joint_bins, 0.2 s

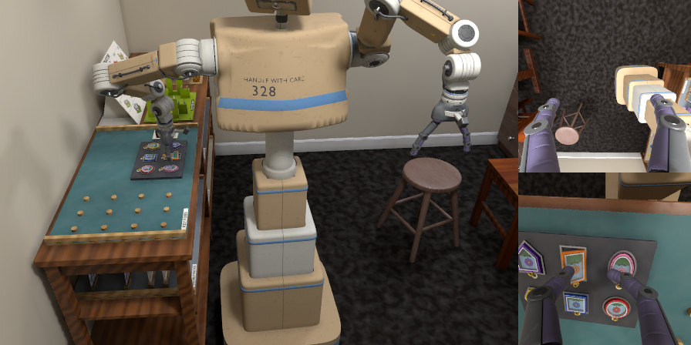R joints -40 71 -99 114 54 -31 61, -198 -404 61, -9 0 -100, 100 -4 -9, 48, tips 0 -53 150, 0 11 147. L joints 141 -14 131 110 49 38 -92, 356 389 385, 0 0 -100, 0 -100 0, 126, tips 0 75 146, 0 -74 147. Torso joints 635. Base. Camera 1365 -204 1070, -81 8 -58, 11 99 -1

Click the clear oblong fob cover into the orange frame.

122 136 124 142 126 122 122 1 128 139 123 128 128 128 128 128 128 128 128 128 128 255 128 128 128 128 128 128 128 128 128 128
